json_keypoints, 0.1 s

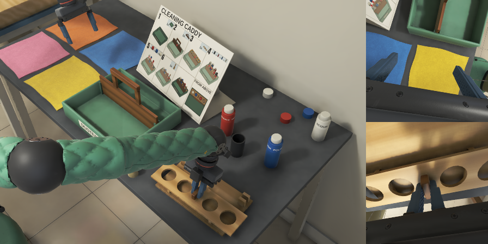R 789 -700 848, -25 -5 -97, 22 -97 0, 13. L 795 43 1025, 7 -40 -91, -98 -17 0, 110. Base. Camera 329 -1262 1929, 40 56 -72, 81 -59 0
{"right": {"points": [818.8, -694.0, 964.4, 784.9, -684.1, 848.6, 792.4, -716.7, 848.4]}, "left": {"points": [786.6, 90.8, 1134.3, 730.9, 31.8, 1024.6, 858.9, 54.3, 1024.5]}, "base": [0.0, 0.0, 0.000]}

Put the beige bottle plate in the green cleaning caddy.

{"right": {"points": [818.6, -693.5, 969.8, 786.2, -690.3, 853.9, 790.7, -709.8, 853.8]}, "left": {"points": [786.7, 90.6, 1134.2, 730.9, 31.6, 1024.5, 859.0, 54.1, 1024.4]}}
